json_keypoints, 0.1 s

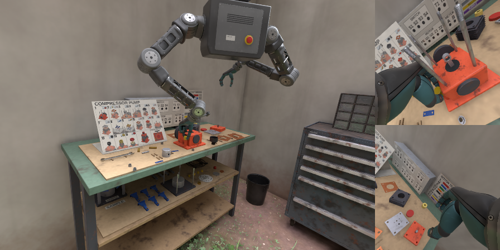R 365 -158 404, -1 0 -100, 65 76 0, 60, tips 15 9 124, 21 84 126, 4 85 125, -12 85 122. L -1 227 80, -1 1 -100, -86 -52 0, 7, tips 14 -31 123, 18 -62 125, 6 -45 62, -10 -43 55. Base. Camera -1058 456 425, 95 -21 -24, -20 -98 6
{"right": {"points": [365.5, -158.0, 524.2, 338.9, -188.1, 404.3, 390.6, -127.1, 404.2], "thumb": [14.9, 9.5, 124.5], "index": [21.0, 84.2, 125.6], "middle": [4.1, 84.5, 125.3], "ring": [-12.4, 85.3, 121.7]}, "left": {"points": [0.6, 226.1, 200.3, -12.2, 220.3, 80.4, 11.0, 234.3, 80.3], "thumb": [14.2, -31.3, 123.4], "index": [17.6, -62.0, 124.6], "middle": [6.4, -44.7, 62.5], "ring": [-10.3, -42.9, 55.4]}, "base": [0.0, 0.0, 0.000]}

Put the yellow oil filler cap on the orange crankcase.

{"right": {"points": [365.6, -157.8, 523.9, 338.9, -187.8, 404.0, 390.6, -126.8, 403.9], "thumb": [15.1, 9.2, 124.5], "middle": [4.1, 84.6, 125.3], "ring": [-12.4, 85.1, 121.7]}, "left": {"points": [0.0, 227.0, 200.0, -9.8, 223.1, 80.0, 7.3, 233.4, 80.0], "thumb": [18.5, -62.2, 109.7], "index": [20.6, -33.0, 110.5], "middle": [6.4, -44.5, 63.0], "ring": [-10.3, -43.0, 55.4]}}
